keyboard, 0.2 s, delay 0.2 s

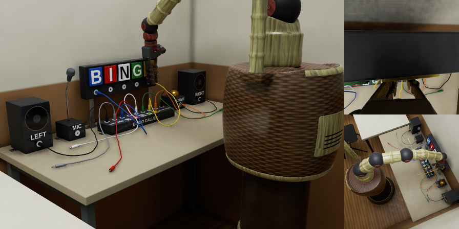R -98 343 1903, 4 99 14, 65 -13 75, 20. Base. Camera 1308, 0 27 96, 100 0 0

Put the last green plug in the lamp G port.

> d29 r15 s24 e6 j1
